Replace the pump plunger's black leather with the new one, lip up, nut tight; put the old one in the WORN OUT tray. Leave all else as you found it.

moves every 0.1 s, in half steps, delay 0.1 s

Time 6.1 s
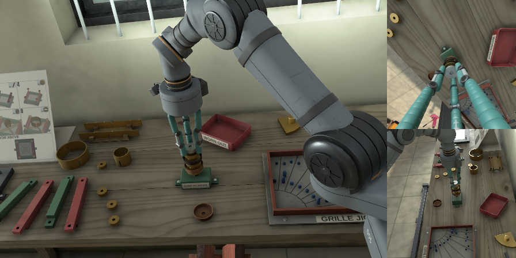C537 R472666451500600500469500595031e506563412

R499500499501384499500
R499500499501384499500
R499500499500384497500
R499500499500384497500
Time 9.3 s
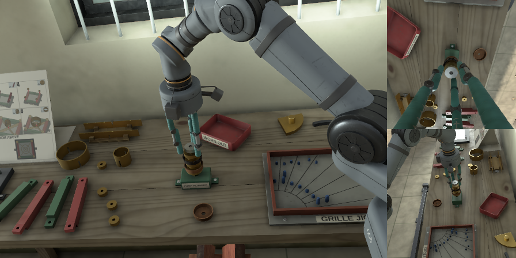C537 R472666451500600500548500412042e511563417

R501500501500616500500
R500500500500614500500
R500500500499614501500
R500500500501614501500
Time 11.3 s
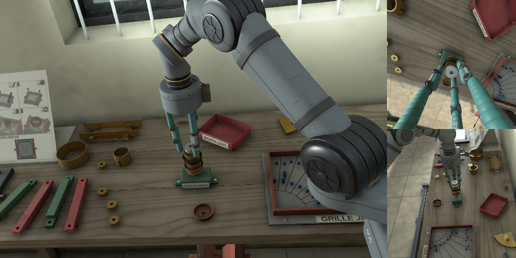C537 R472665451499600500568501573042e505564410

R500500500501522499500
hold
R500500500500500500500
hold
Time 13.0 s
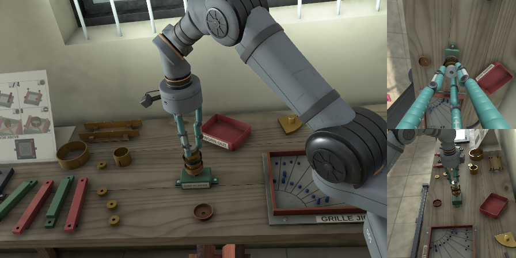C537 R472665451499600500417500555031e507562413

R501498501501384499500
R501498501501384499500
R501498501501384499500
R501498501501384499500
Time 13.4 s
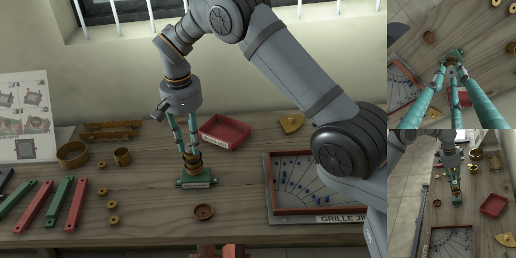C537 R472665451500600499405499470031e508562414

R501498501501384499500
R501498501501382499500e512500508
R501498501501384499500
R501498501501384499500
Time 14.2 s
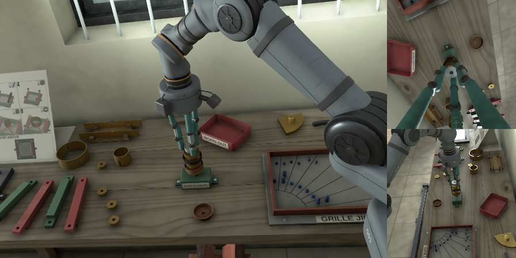C537 R472665451500600499549500413031e512563417

R501498501503382500500
R501498501503384500500
R500498500501384499500
R500498500501392499500
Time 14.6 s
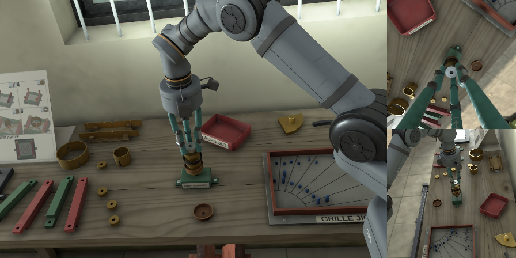C537 R472665451500600499599500483031e513563418

R500498500501432499500
hold
hold
hold
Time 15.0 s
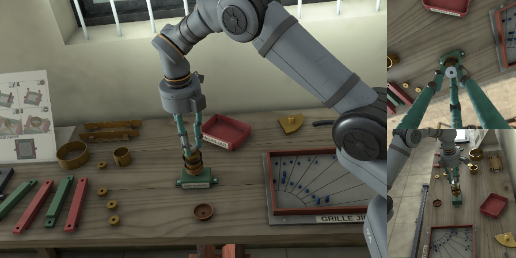C537 R472665451500600499597500524031e513564418

hold
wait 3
R501498501501520501511
R501498501501544501500
R500498500500574500500
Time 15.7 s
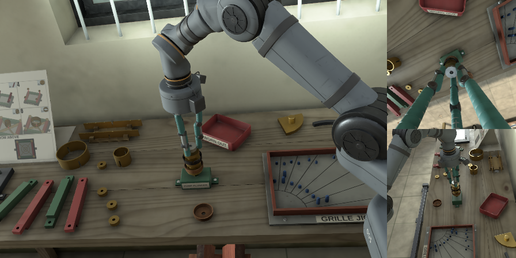C537 R472665451499600500600501508036e513563418

R499500499500600500500
R499500499500614500500
R501500499500614500500
R501500501500614500500
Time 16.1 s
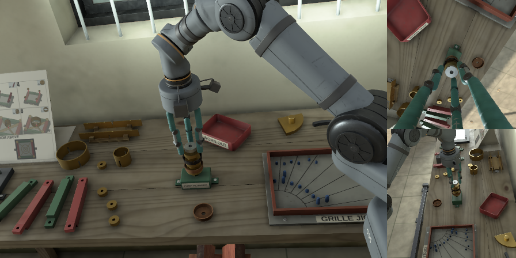C537 R472665451500600500574500433042e512562417

R500500500499616501500
R499500499499614501500
R500500500500614500500e499500499
R500500500500614500500
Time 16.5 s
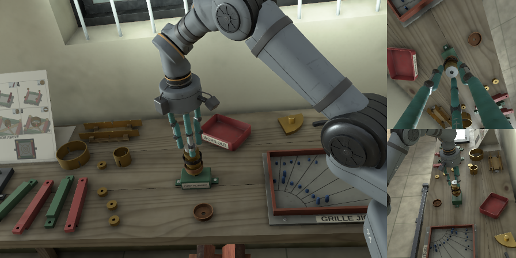C537 R472665451500600500495500400042e511562416

R501500501500614500500
R500500500500614500500
R499500499501614501500
R500500500501614501500
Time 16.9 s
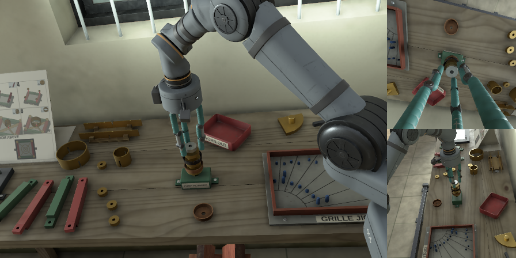C537 R472665451500600500420500440042e509562415

R501500499499614501500
R500500500499614501500
R500500500500616500500
R499500499500616500500
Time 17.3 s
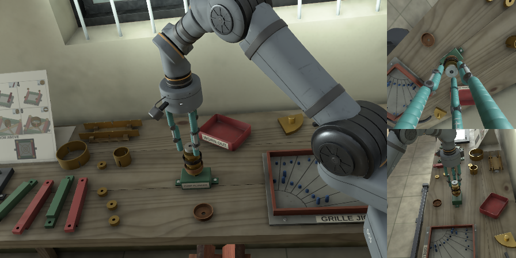C537 R472665451500600500403500524042e508562414

R500500500500614500500
R500500500500614500500
R500500500501614501500
R500500500501616501500
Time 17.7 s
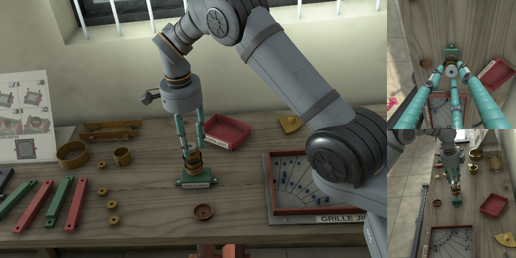C537 R472665451499600500456500590042e507562412

R500498500500614500500
R500500500500616500500
R500500500500616500500e497502497
R500500500500614500500
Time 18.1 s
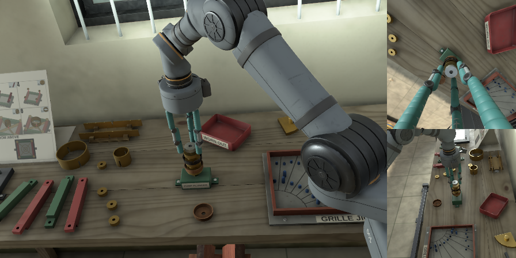C537 R472665451499600500542500591042e506563410

R501500501500606500500
R500500500500566500500
hold
hold
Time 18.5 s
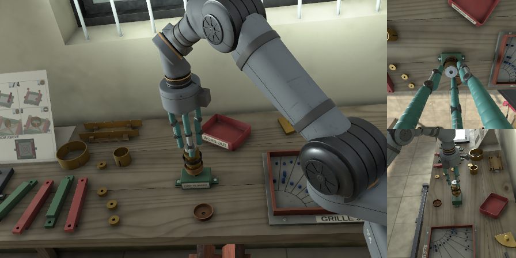C537 R472665451500600500581500558043e505564409

hold
hold
R499500499500500500500
R500502500
R500502500
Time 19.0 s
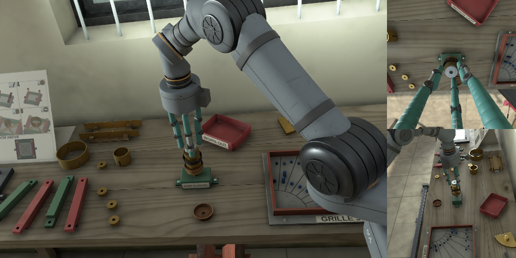C537 R472665451500600500581500559043e505564409

hold
hold
R500500500500488500484
R500500500500470500500
R500500500499434499500
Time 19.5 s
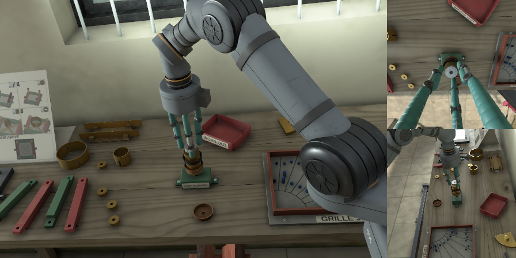C537 R472665451500600500577500564040e505564410

R499500499499400499500
R500500500500386500500
R500500500500384500500
R500500500500384500492
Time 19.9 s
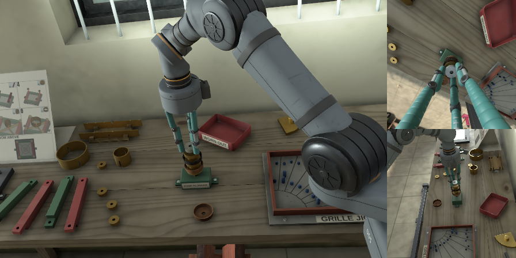C537 R472665451500600500513500599032e506563411

R500500500500384500500
R500500500501384499500
R500500500500384500500
R500500500500382500500
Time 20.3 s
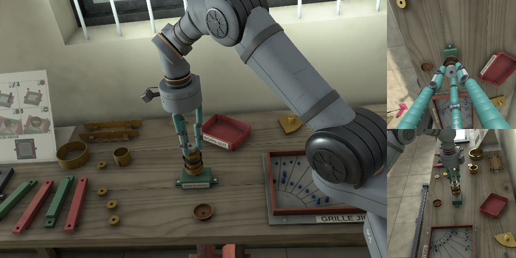C537 R472665451500600500431500572031e507562413

R500500500501384499500
R500500500501384499500
R500500500501386499500
R500500500501384499500
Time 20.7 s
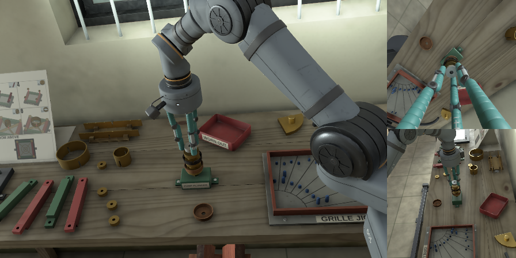C537 R472665451500600500400500492031e508562414

R500500500501382499500
R500500500501384499500
R500498500501386499500
R500498500501384499500
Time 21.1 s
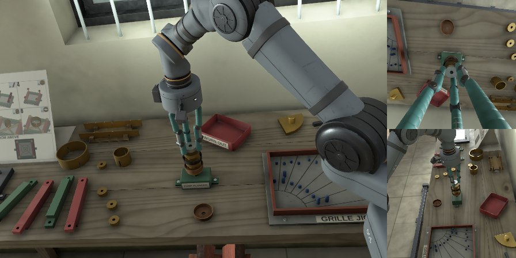C537 R472665451499600500443500418031e510562415

R500498500501384499500
R500498500501382499500
R500498500501384499500
R500498500501384499500
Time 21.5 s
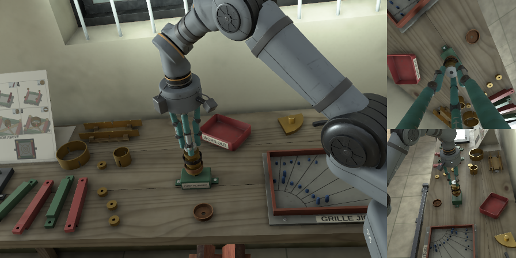C537 R472665451499600499529500404031e511562416

R500498500501384499500
R500498500501384499500
R500498500501384499500
R500494500503382500500
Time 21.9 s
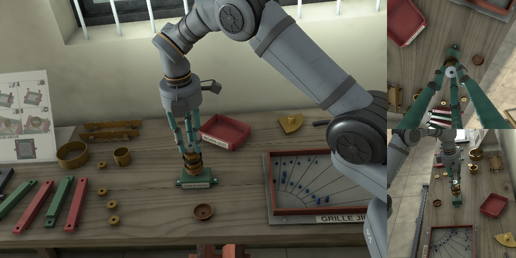C537 R472665451500600499592500462031e512563417

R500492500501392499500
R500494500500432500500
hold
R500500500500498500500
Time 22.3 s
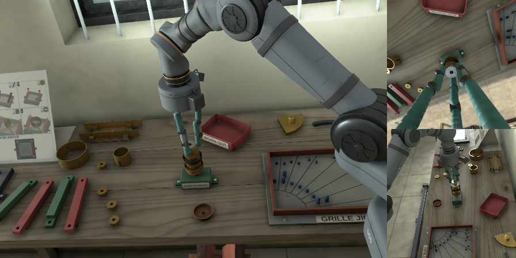C537 R472663451500600500597500524031e513563417

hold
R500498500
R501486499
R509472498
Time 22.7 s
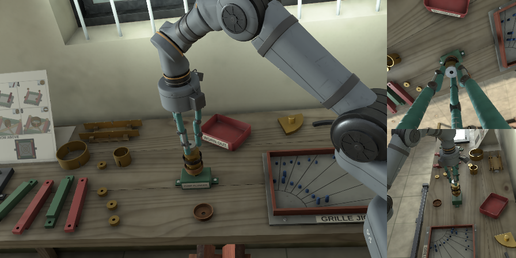C537 R472663451500600500597500524031e513562417

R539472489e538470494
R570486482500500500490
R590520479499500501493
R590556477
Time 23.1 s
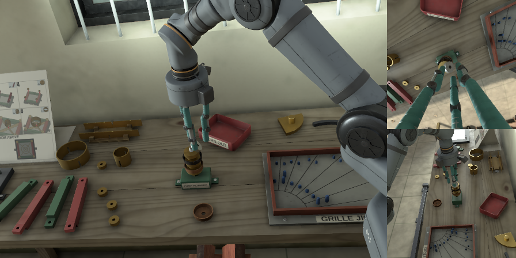C537 R483659448499600501597500524033e524554415

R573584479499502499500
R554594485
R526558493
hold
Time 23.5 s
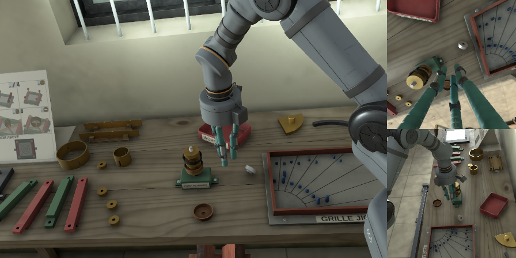C537 R498677444500600500597500523026e526557419

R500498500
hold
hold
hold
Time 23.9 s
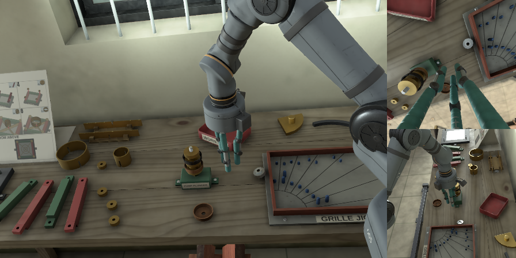C537 R498677444500600500597500523026e526557419

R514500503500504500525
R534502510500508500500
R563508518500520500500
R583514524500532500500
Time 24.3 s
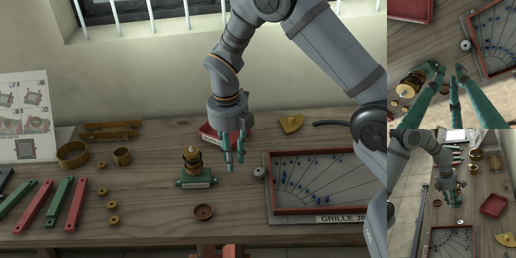C537 R503678446500600500598500518037e530557421

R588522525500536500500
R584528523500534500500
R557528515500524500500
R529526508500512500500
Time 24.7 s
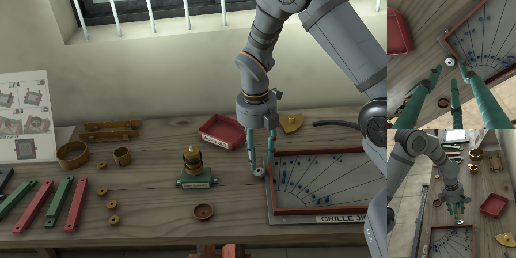C537 R521683451500600500600500492051e540558428

R508516503
R503506500
hold
hold
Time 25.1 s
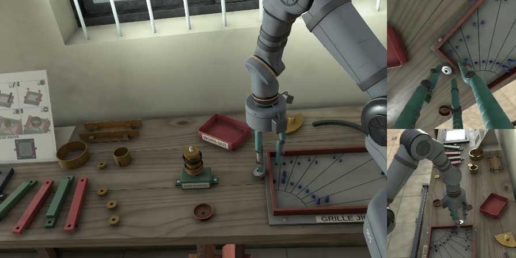C537 R523686452500600500599500490051e540559429

hold
hold
R492500500500516494476
R484502501500536489500
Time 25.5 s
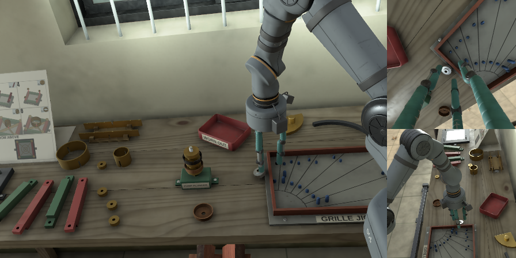C537 R523686452501600500599499485049e539560429

R477504502503554483500
R477506502507570478500
R480506502511576476500
R481508504516576477500
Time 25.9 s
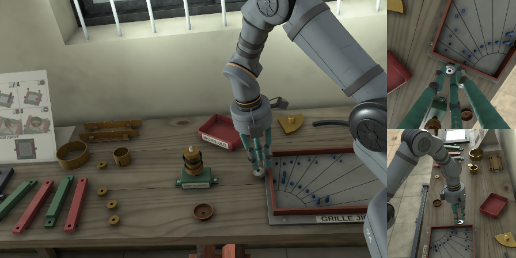C537 R518687452517599500579487440027e527564428

R483514502518572478500
R487518501518562481500
R496520501512538486500
R501520501506516495500
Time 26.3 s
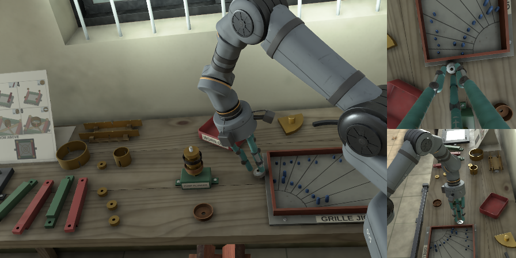C537 R516690452531595500543486411027e517572428

R506518500
R506514500
R503508500
R500504500
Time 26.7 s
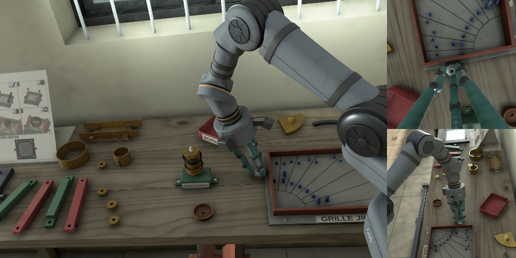C537 R517693452531595501541487410027e516574428

hold
hold
hold
R501502499500500500490
R503502500500500500490
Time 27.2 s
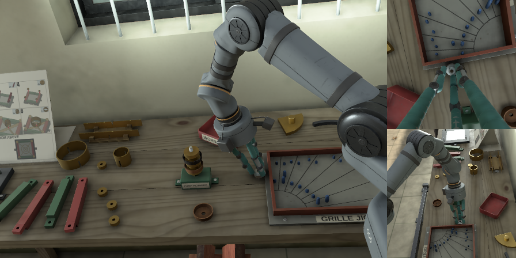C537 R517693452531595501541487410026e516574428

R503502500500500500486
hold
hold
hold
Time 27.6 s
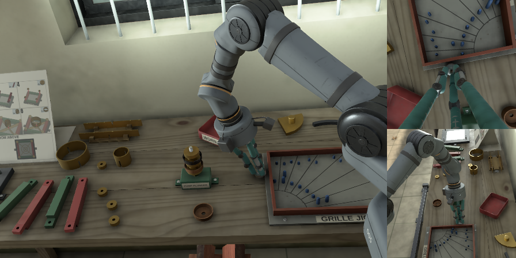C537 R517694452531595501541487410017e516574428

R500502500500500500493
R500502500500500500504
hold
hold
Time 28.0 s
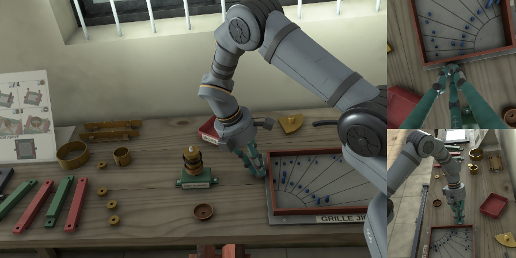C537 R517694452531595501541487410017e516574428

R497494500
R494482500500496500500
R490476501501482499500
R489478500504458499500
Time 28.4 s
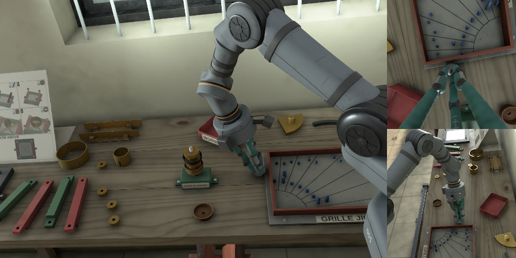C537 R516691453531595503547487412017e516571427

R487480501509440498500
R489484500509434495500
R489488500509436492500e493488466
R489492500510436488500e491494464
